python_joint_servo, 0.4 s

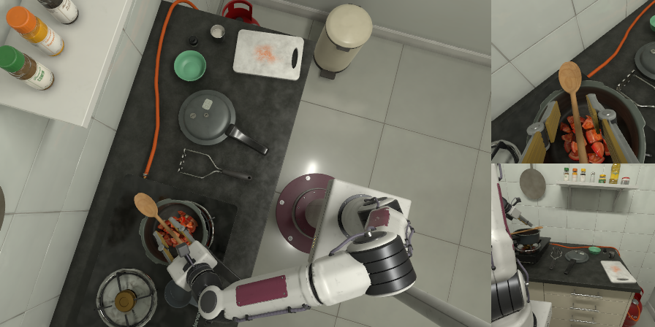R joints -36 19 99 120 -51 104, 602 192 1115, 70 -33 -64, -50 -86 -10, 42. Camera 414 62 2031, 4 -12 -99, -96 -28 0
arm.servo_j([-0.627, 0.334, 1.722, 2.100, -0.892, 1.812])
arm.gripper.move(0.042)

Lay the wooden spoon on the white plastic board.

arm.servo_j([-0.611, 0.398, 1.743, 2.035, -0.845, 1.886])
